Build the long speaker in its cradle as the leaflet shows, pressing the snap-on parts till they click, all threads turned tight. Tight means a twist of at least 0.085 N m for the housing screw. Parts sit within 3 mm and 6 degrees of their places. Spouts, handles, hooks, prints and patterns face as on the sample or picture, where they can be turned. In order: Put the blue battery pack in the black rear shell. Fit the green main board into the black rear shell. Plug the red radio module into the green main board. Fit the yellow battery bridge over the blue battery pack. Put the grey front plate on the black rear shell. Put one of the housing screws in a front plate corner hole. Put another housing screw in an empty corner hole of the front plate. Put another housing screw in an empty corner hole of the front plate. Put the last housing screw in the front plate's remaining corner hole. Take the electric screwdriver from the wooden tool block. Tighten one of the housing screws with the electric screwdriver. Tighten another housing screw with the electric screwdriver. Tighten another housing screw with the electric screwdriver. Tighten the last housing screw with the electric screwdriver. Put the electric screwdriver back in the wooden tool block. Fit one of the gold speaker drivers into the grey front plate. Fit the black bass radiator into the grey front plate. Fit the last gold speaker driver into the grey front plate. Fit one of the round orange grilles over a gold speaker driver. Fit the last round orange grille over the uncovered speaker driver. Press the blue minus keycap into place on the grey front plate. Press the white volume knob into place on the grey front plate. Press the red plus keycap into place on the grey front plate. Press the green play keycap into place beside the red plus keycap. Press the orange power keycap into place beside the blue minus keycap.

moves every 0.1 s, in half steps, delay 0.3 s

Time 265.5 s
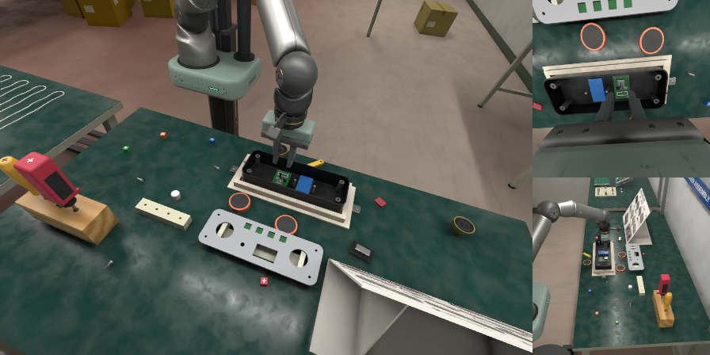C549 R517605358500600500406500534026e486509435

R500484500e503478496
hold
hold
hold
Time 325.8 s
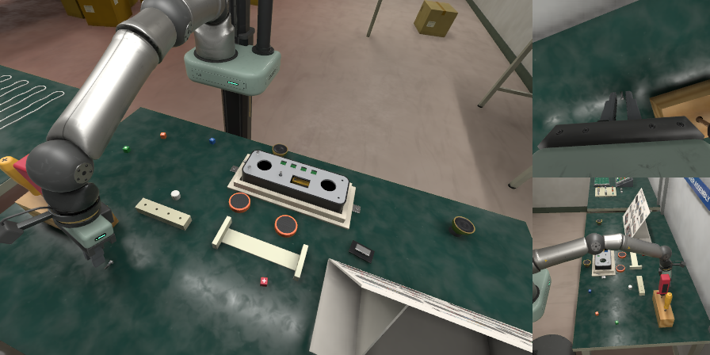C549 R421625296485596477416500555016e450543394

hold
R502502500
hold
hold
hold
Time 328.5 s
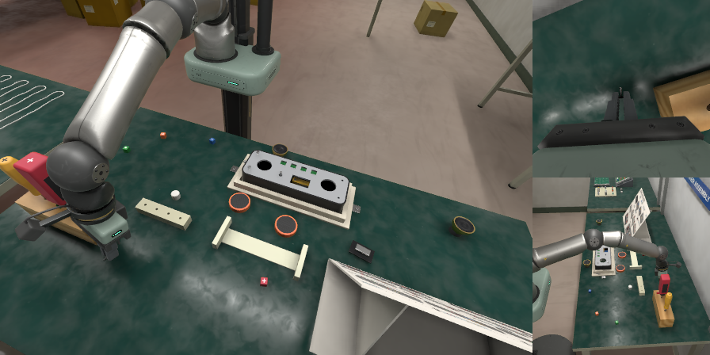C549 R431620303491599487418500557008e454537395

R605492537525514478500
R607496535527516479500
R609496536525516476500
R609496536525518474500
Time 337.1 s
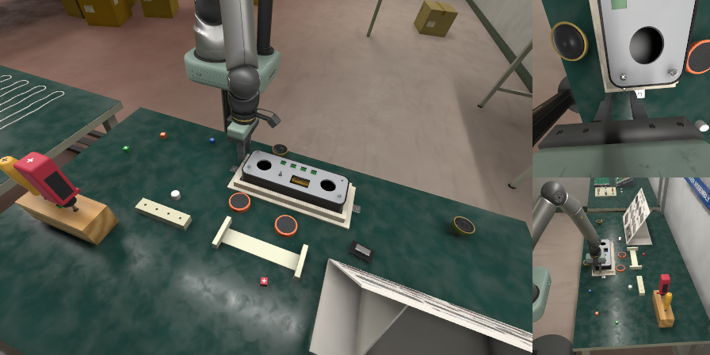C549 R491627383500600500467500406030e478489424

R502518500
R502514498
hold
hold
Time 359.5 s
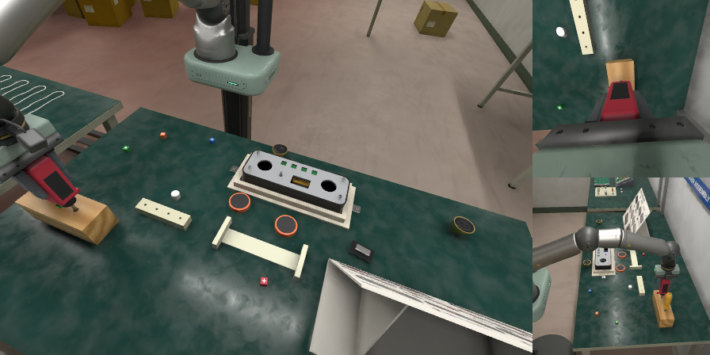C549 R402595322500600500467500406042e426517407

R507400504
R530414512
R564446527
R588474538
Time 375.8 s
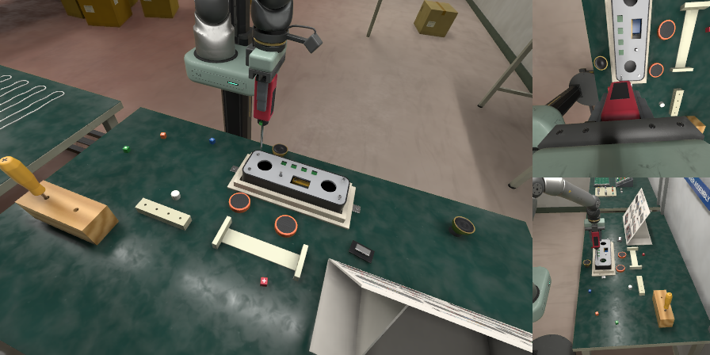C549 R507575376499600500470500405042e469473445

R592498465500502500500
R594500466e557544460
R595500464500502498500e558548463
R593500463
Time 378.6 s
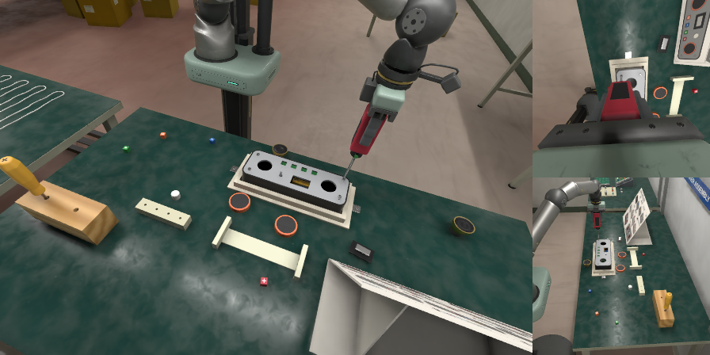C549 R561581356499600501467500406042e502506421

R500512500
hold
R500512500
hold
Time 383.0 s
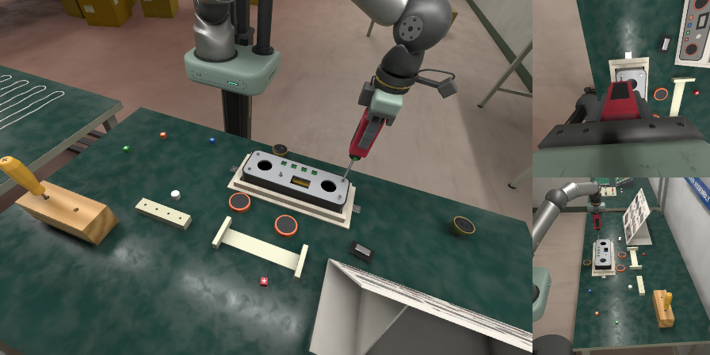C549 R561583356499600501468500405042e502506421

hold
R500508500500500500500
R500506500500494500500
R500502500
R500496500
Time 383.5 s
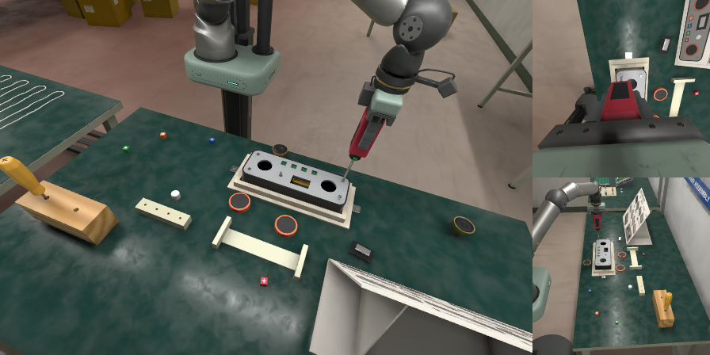C549 R561583356499600501468500405042e502506421

R500492500
R500484500
R497470495
R495464485
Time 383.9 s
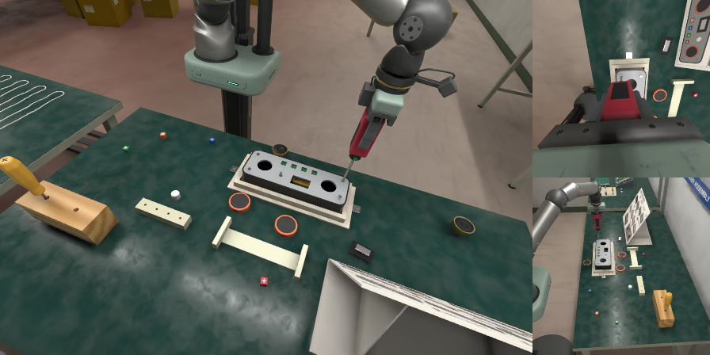C549 R561583356499600501471500404042e502506421

R486470458500504500500
R476482436500506500500
R474500436500506500500
R479510451
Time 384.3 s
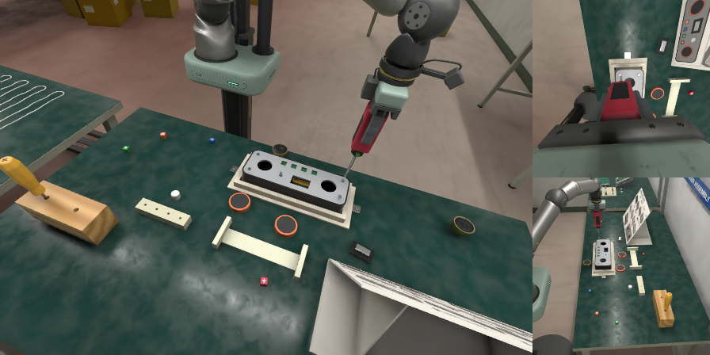C549 R559576352499600501470500405042e502508420

R491512476498502500500
R496510491
hold
R500500500
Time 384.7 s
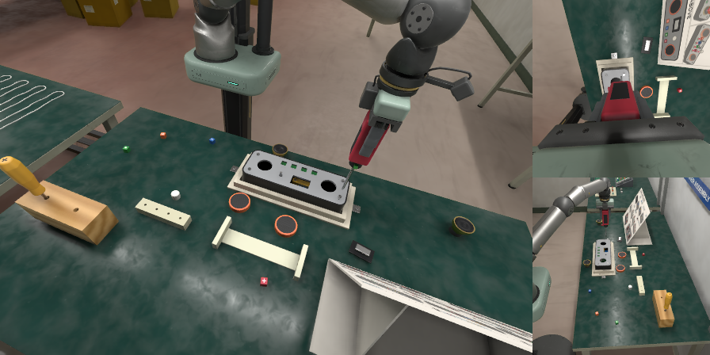C549 R555577341499600501467501406042e502519414

hold
hold
hold
hold
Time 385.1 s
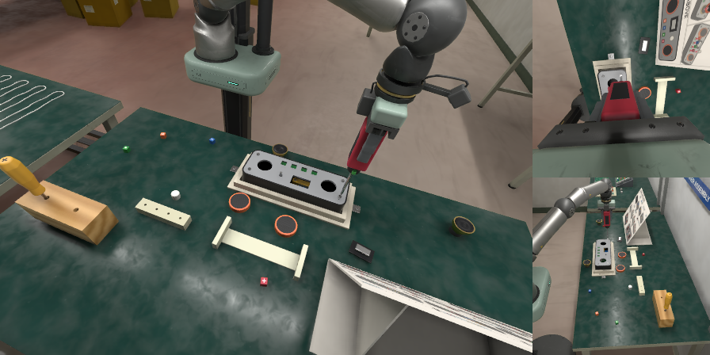C549 R555579341499600500467500406042e502519414

R500502502
R500508502
R500508502
R500506500
R500506500
R500508500
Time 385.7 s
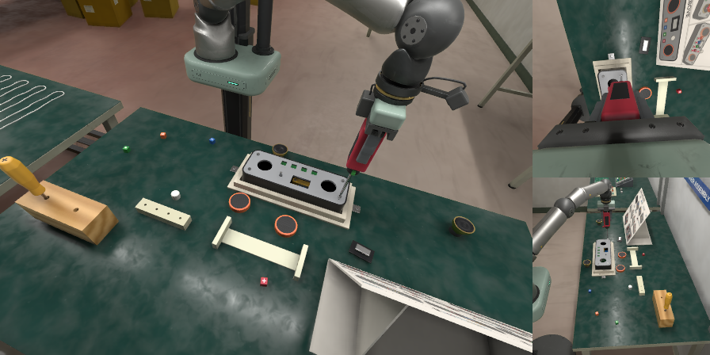C549 R555580341499600500467500406042e502518414

R500508502
R500510500
R500512500
hold
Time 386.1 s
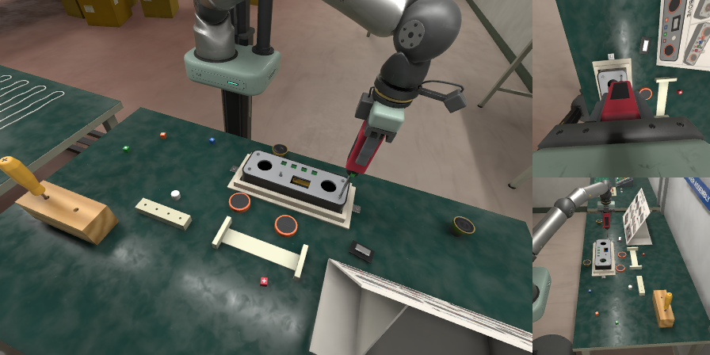C549 R555581341499600500467500406042e502518414

hold
R500514500
hold
hold
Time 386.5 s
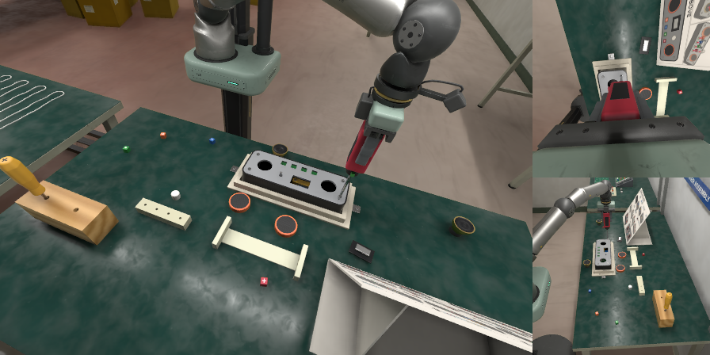C549 R555581341499600500467500406042e502518414

hold
hold
R500514500
hold
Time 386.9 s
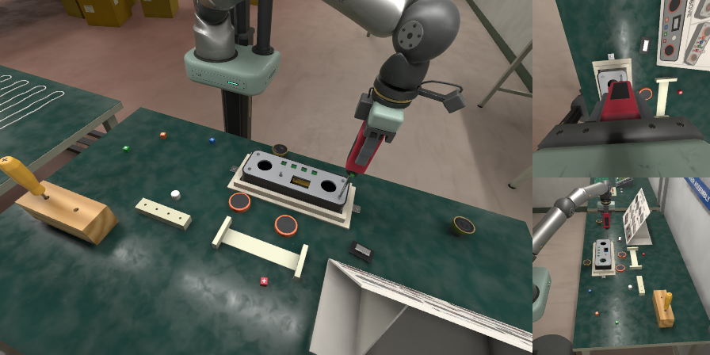C549 R555581341499600500467500406042e502518414

hold
hold
R500514500
hold
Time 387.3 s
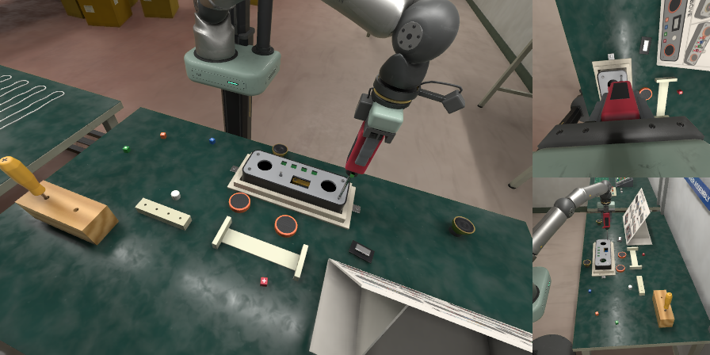C549 R555581341499600500467500406042e502518414

hold
R500514500
hold
hold
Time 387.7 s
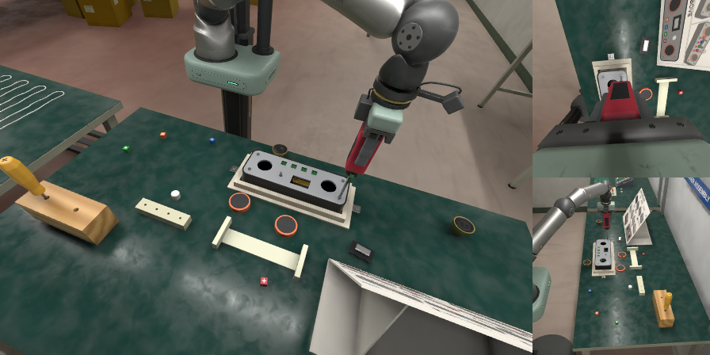C549 R555582341499600500467500406042e502518414

R500514500
hold
R500514500
hold
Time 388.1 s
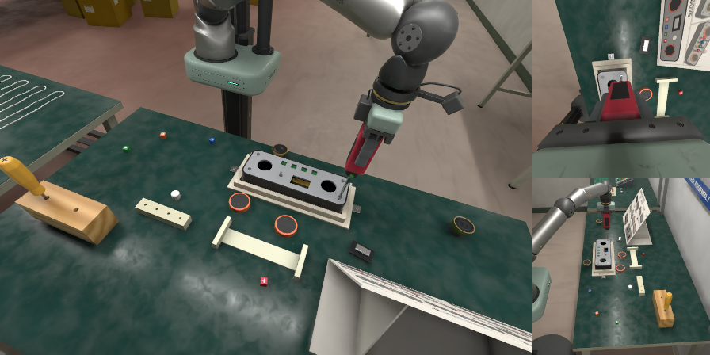C549 R555582341499600500467500406042e502518414

hold
R500514500
hold
R500514500
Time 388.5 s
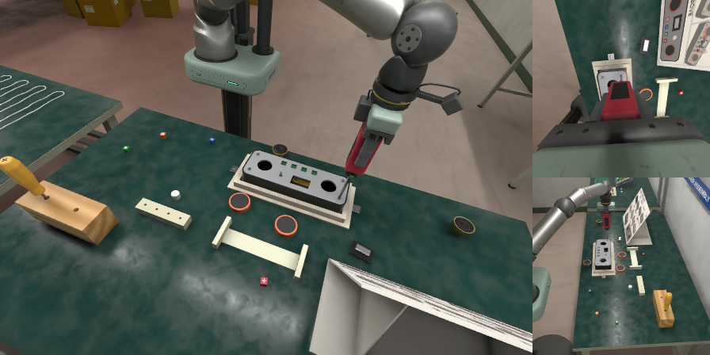C549 R555582341499600500467500406042e502518414

hold
R500514500
hold
hold
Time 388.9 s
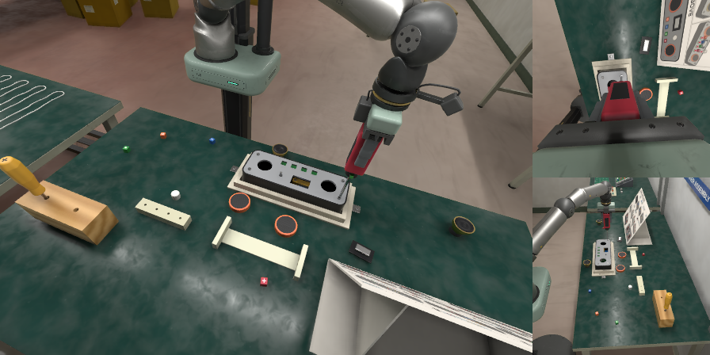C549 R555582341499600500467500406042e502518414

hold
hold
hold
hold
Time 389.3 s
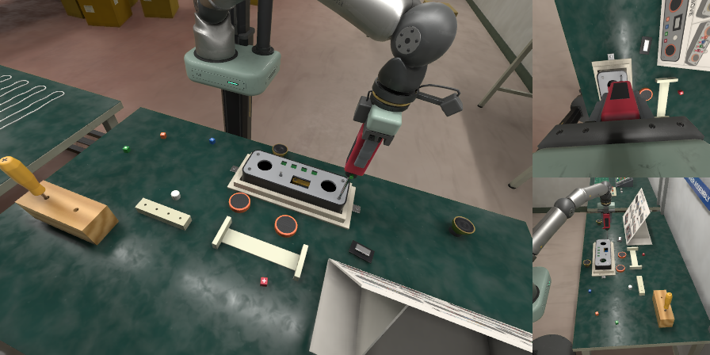C549 R555583341499600500467500406042e502518414

hold
hold
hold
hold
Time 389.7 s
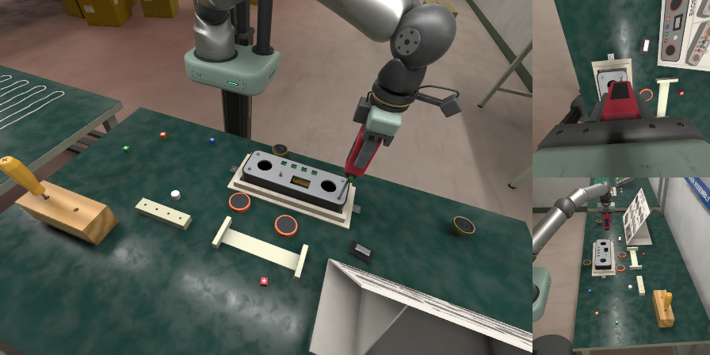C549 R555583341499600500467500406042e502518414

hold
hold
hold
hold
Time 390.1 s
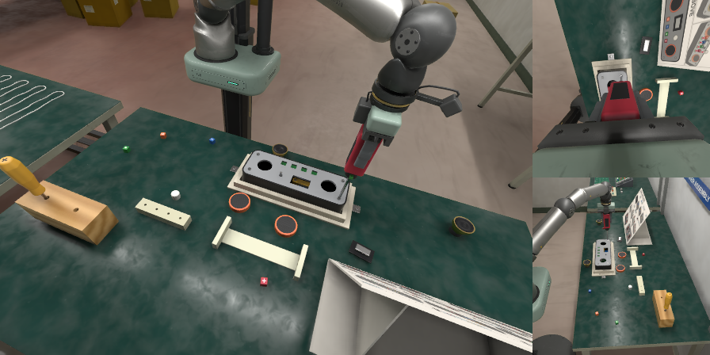C549 R555583341499600500467500406042e502518414

hold
hold
hold
hold
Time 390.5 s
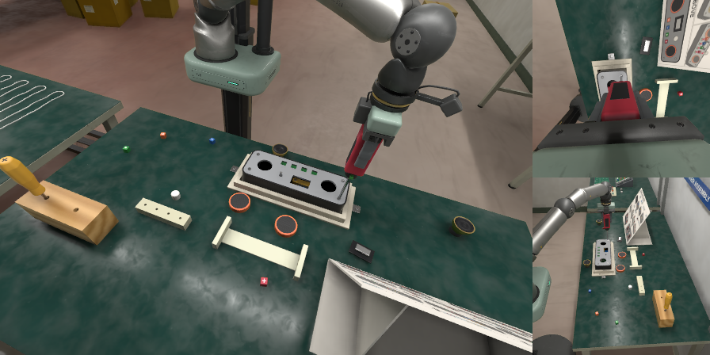C549 R555583341499600500469500405042e502519414

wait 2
R500508500502498500500
R500506500502494500500
R500502500
R500498500
R500492500
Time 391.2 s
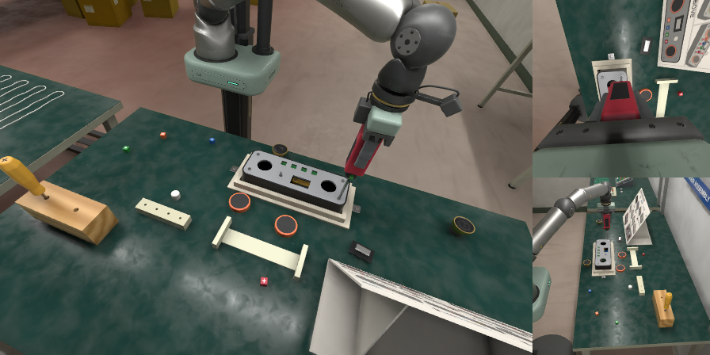C549 R555583341499600500469500405042e502519413

R498484502
R490466500
R478456498
R444460493
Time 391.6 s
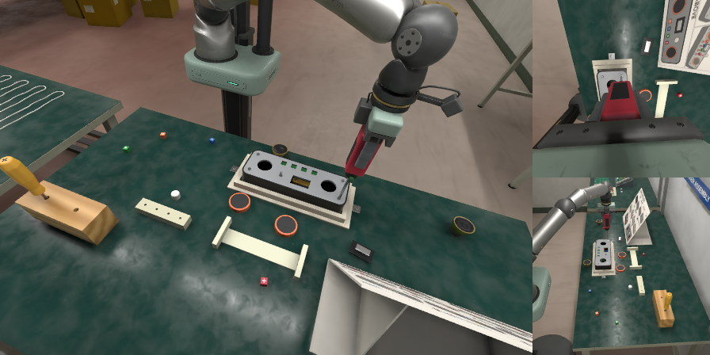C549 R555582341499600501471500404042e502519413

R412472491
R396482490
R394490489
R394496489
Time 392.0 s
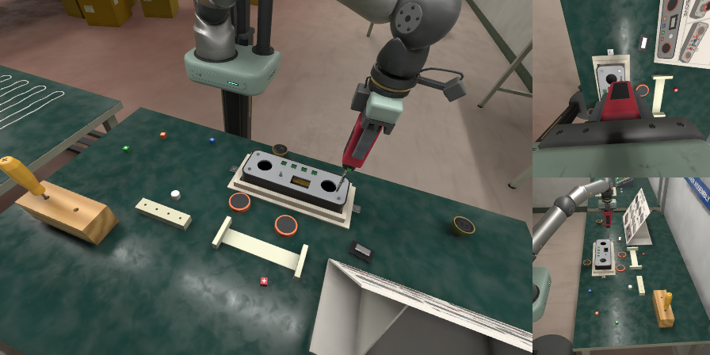C549 R547575340499600501471500404042e494509414

R392496489500502500500
R394496489
R394496489
R392498487
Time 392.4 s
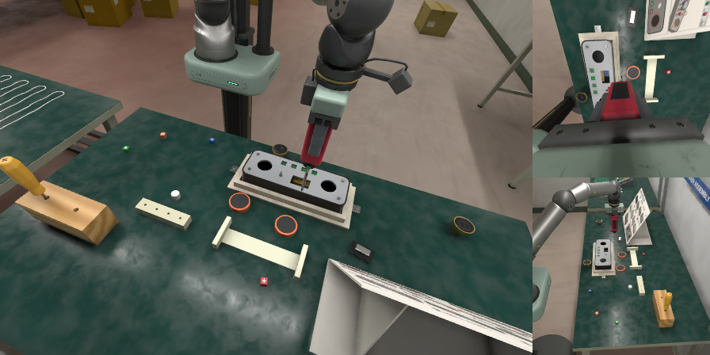C549 R523573337499600501470500404042e480499416

R392498487
R394496487500502500500
R394496489
R394496489
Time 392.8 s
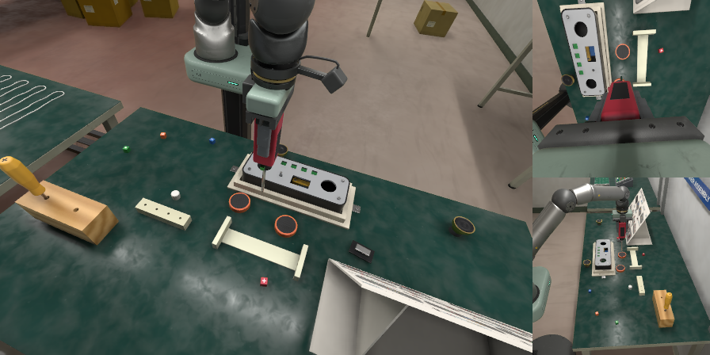C549 R500573334500600501470500405042e468494417

R392496489
R392496489500502500500
R392498489
R394498487
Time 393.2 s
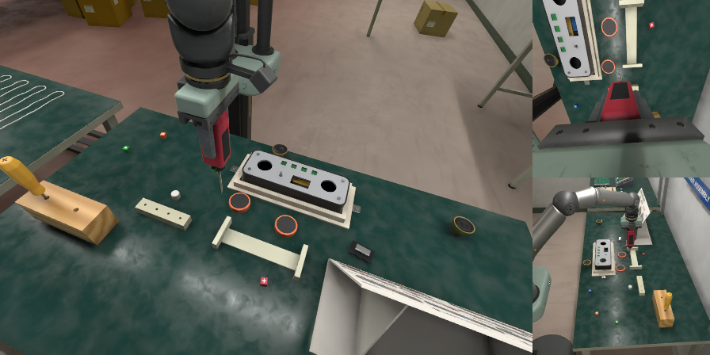C549 R476573331500600501469501405042e457493417

R394498487500502502500
R392496489
R392498489
R394498489
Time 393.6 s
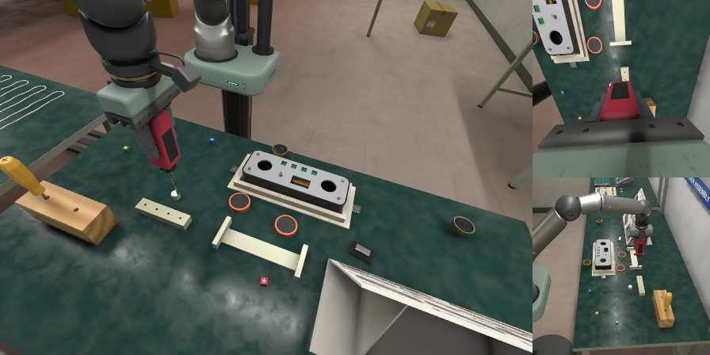C549 R453572328500600501468501405042e448495416

R394498489
R394496487
R394500487500502500500
R402506489
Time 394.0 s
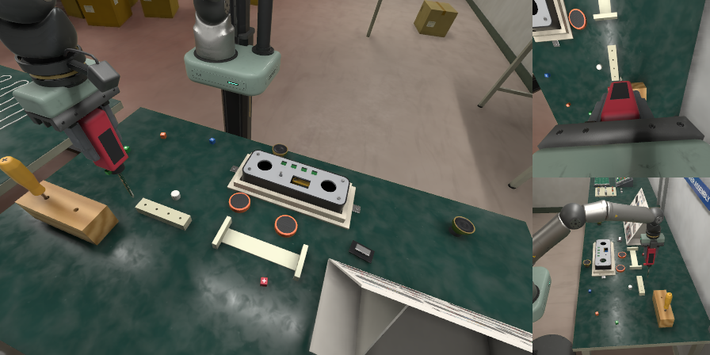C549 R429572326499600501467500405042e437500414

R416512492
R448520496
R478524498
R496522499
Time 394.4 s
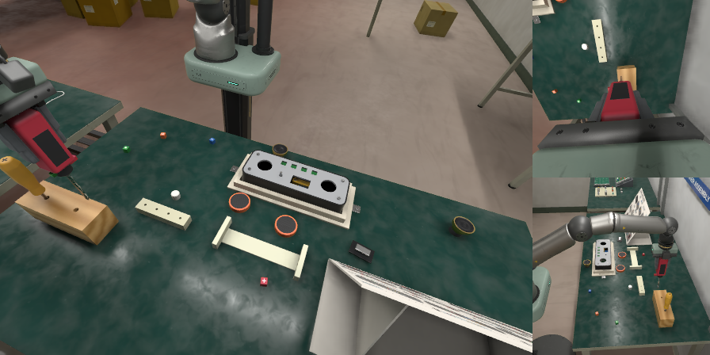C549 R405574323500600501467501406042e428511410

R498520500
R500526500
R500538500
R500548500
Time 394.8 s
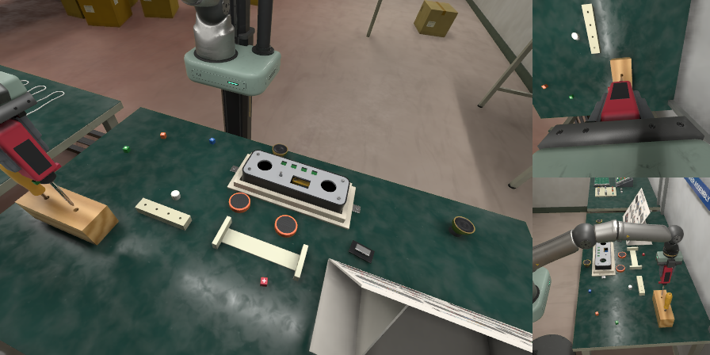C549 R402579322499600501467500406042e426513409

R500554502
R500552502
R500542502
R502526500
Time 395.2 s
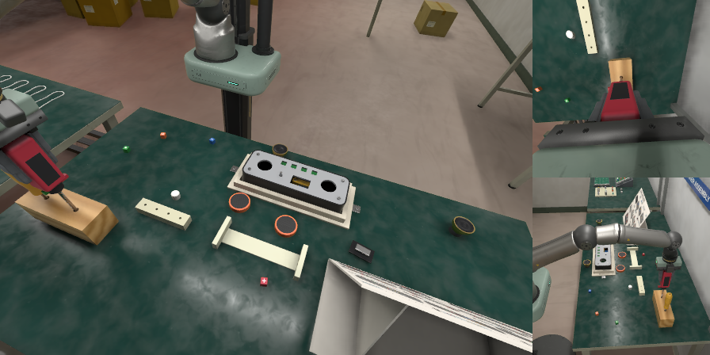C549 R402588322499600501467500406042e426515408

R502516500
hold
R500500502
hold
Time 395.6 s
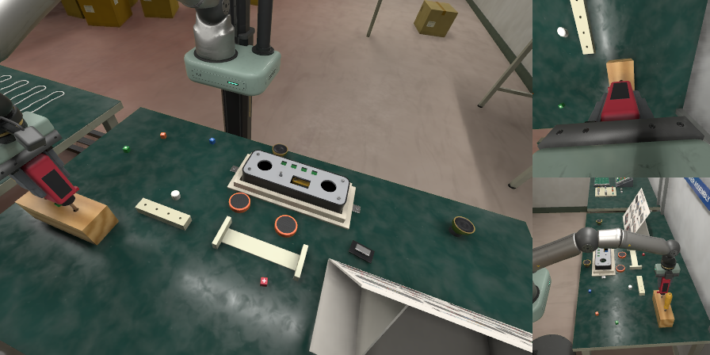C549 R402596322499600500467500406042e425518407

hold
R500502500500500500510
R500502500500500500508
hold
hold
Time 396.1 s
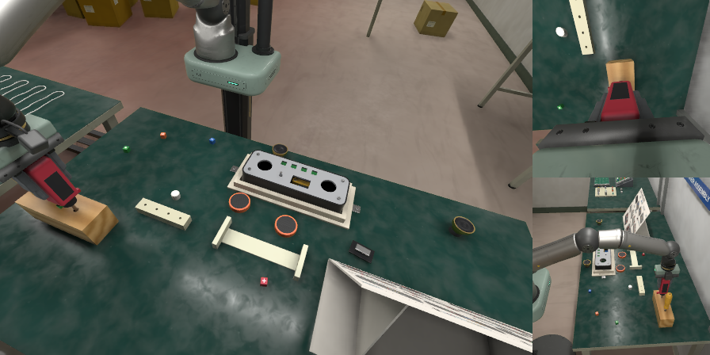C549 R402597322499600500467500406051e425517407

R500490500
R500472500
R500448500
R500428502
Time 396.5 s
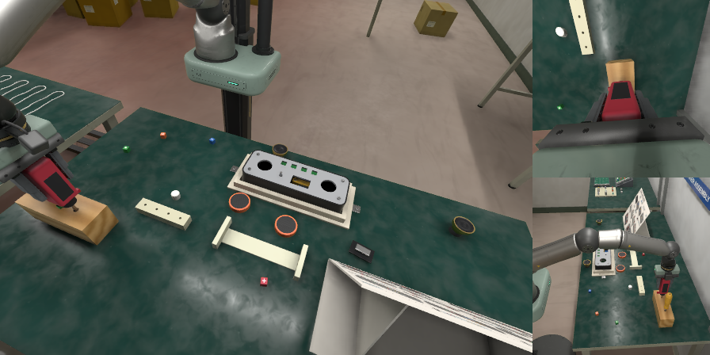C549 R402597322499600500467500406050e425517407

R500414500
R500412500
R500426500
R502446500
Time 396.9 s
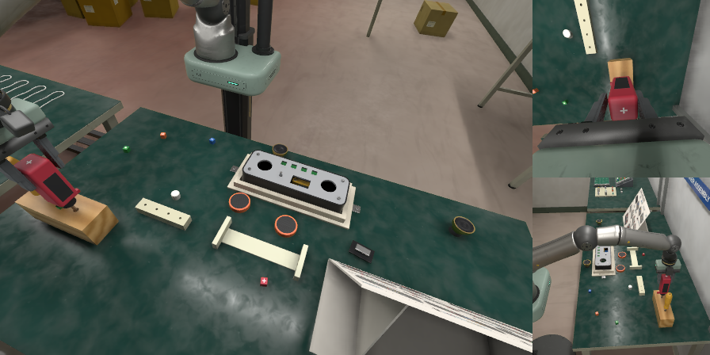C549 R402584322499600500467500406050e426513409

R502468500
hold
hold
hold
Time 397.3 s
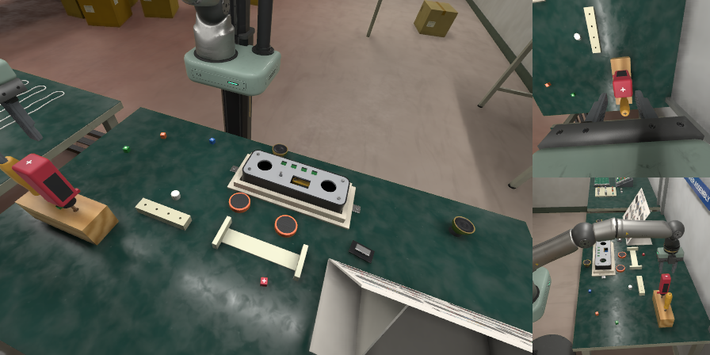C549 R402569322499600500467500406050e427512409

hold
hold
B500500505
B500500515
B500500526
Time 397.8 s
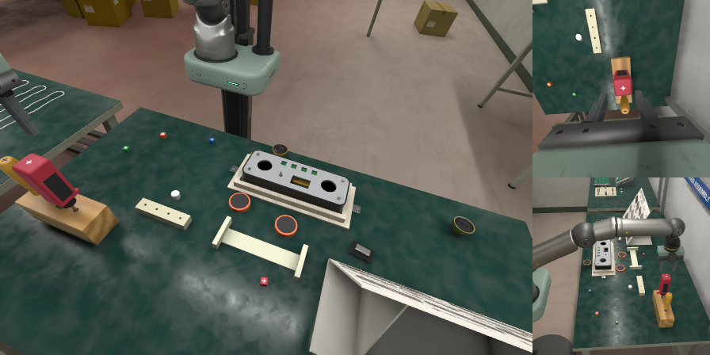C549 R402569322499600500467500406050e427512409

B500500535
B500500544
B500500553
B500500561
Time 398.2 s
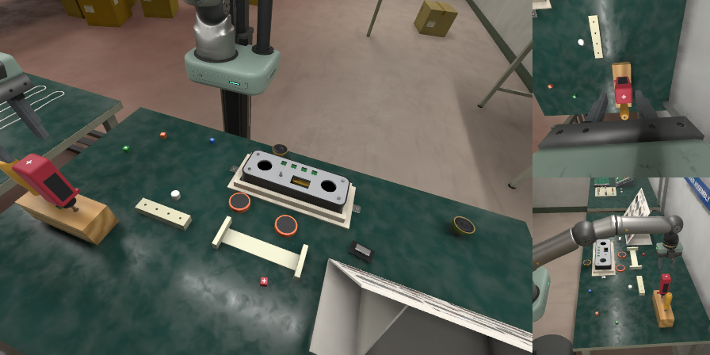C549 R412569319499600500472500404050e433512407

B500500567
B500500572
B500500575
B500500578
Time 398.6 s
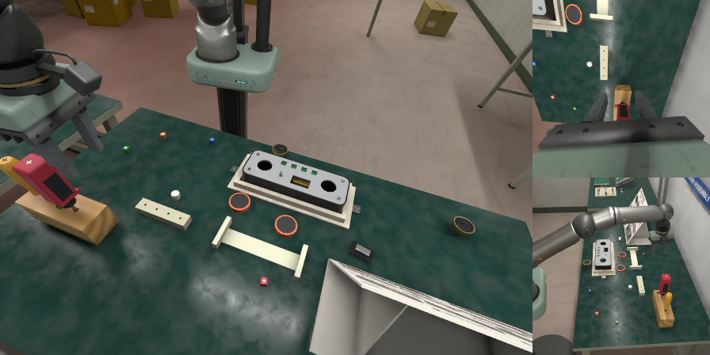C549 R443569314499600500488500401050e450512404

B500500579
B500500578
B500500576
B500500573
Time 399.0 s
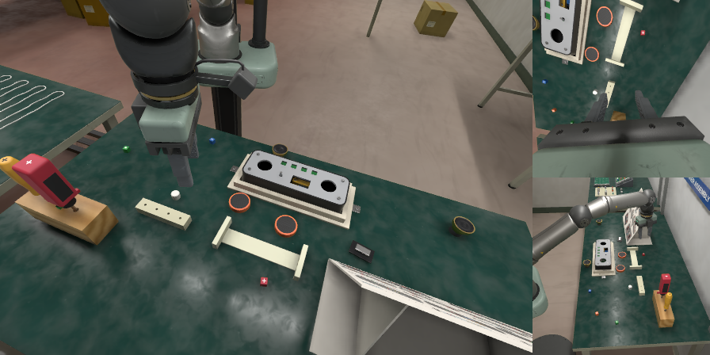C549 R486569315499600500512500401050e473512404

B500500569
B500500563
B500500555
B500500547
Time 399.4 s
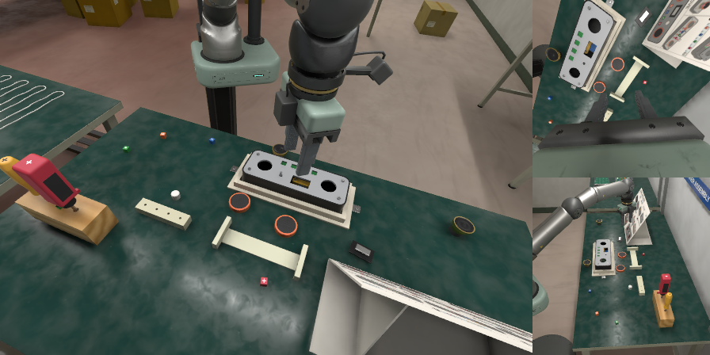C549 R527569326499600500534500406050e493512410

B500500538
B500500529
B500500519
B500500509
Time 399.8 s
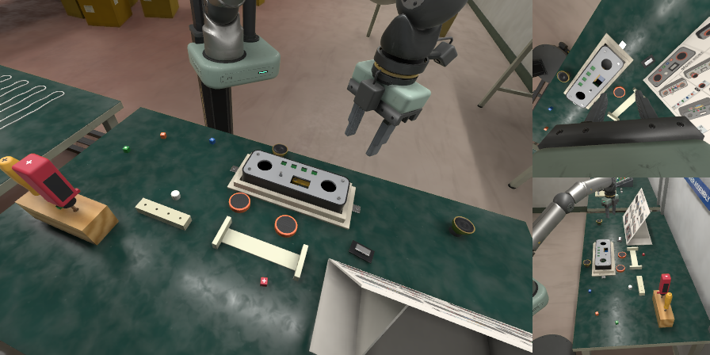C549 R556569340499600500550500413050e506512415

hold
hold
hold
hold
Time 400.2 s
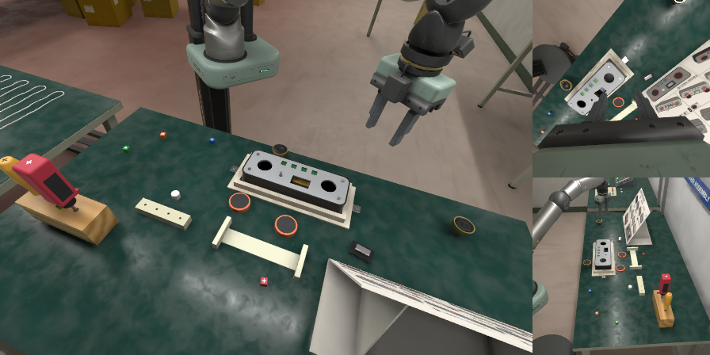C549 R562569344499600500553500415050e509512417

R500502500
R500512500e500512500
R500526500e500528500
R500542500e500540500
R500550500e500542500
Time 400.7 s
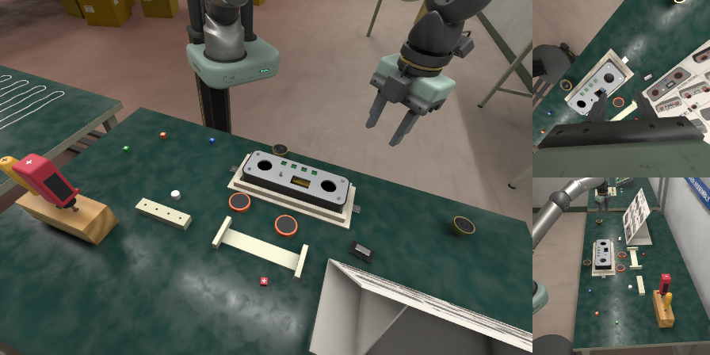C549 R561569343499600500553500415050e509513417

R500552500e500542500
R500544500e500542500
R500540500e500542500
R500540500e500540500
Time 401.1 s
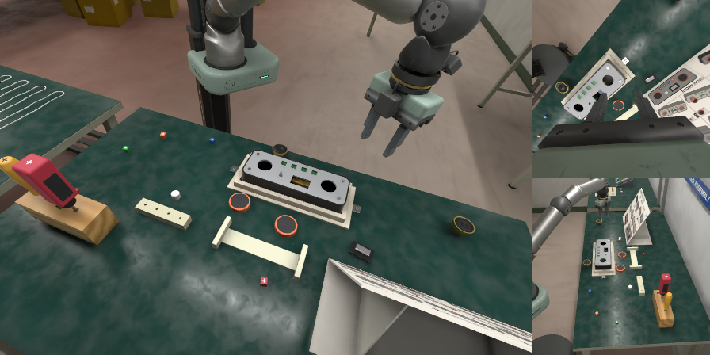C549 R561579343499600500553500415050e509522417

R500538500e500538500
R500538500e500538500
R500536500e500538500
R500526500e500538500
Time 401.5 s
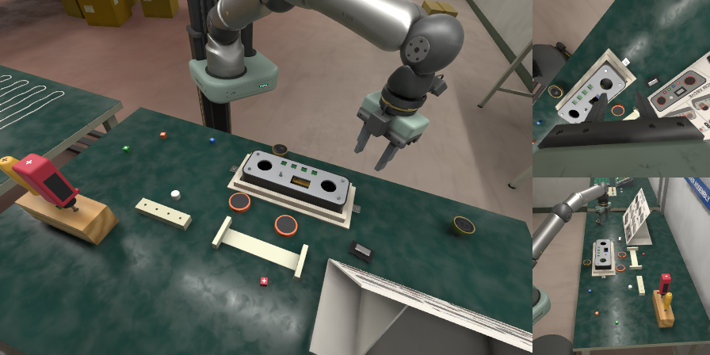C549 R561588343499600500553500415050e509531417

Re500524500
R500502500
hold
hold
